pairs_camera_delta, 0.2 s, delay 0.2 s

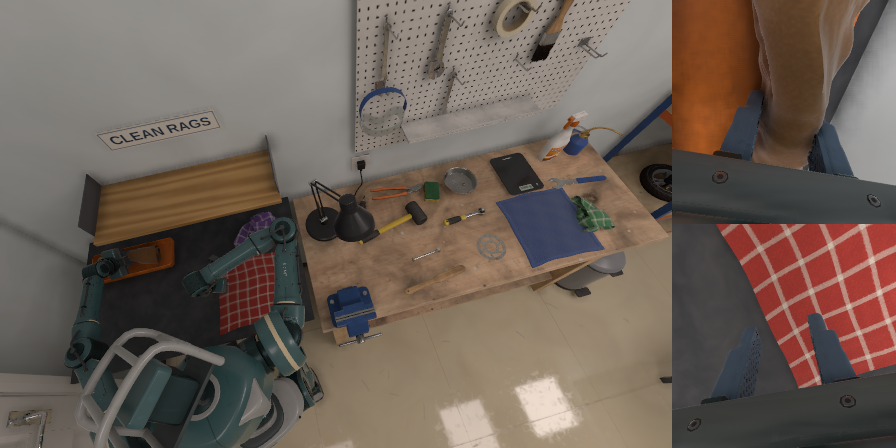R -424 228 1133, -3 24 97, 100 1 3, 40. L -864 139 1309, -8 -15 99, -24 -96 -16, 34. Base. Camera 1218, -4 -47 -88

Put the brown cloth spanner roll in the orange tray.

R: position x=+0 y=+0 z=+0 | L: position x=+0 y=+0 z=+1 rotation rx=+0.3 ry=-0.1 rz=+0.0 grip=+15 | base forward=+0 left=+0 turn_left=+0.0
